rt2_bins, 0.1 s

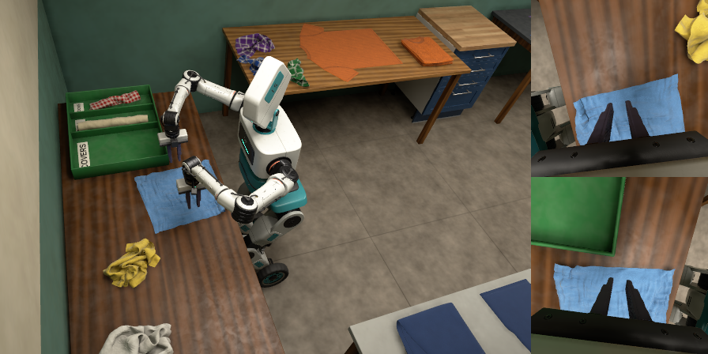R 441 -154 101, -3 0 -100, -100 1 3, 29. L 420 140 104, -2 0 -100, 100 -1 -2, 29. Base. Camera 686 1254 1606, -31 -59 -74, -93 34 12

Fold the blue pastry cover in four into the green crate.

0 129 128 128 128 128 128 197 129 128 128 128 128 128 197 128 128 128
